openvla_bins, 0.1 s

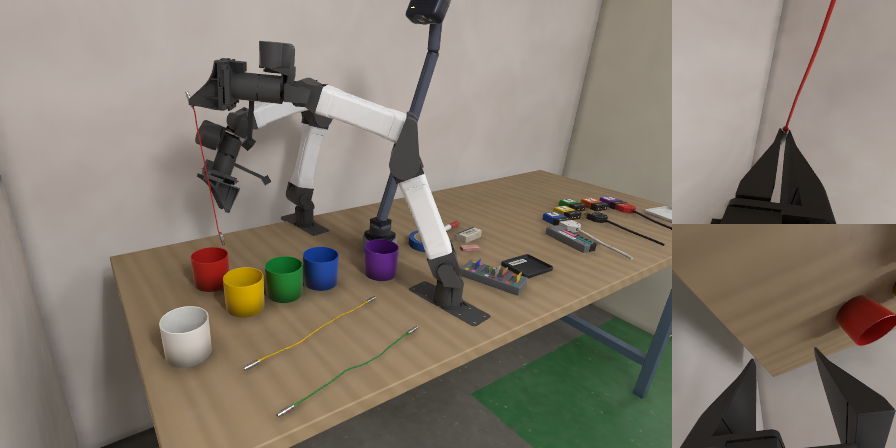R -323 -50 1272, -33 94 1, 46 17 -87, 75. L -308 -266 952, -99 -12 5, -9 44 -89, 8. Camera 583, 2 -92 -39

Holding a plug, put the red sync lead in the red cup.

128 128 128 128 128 128 255 128 128 128 128 128 128 0
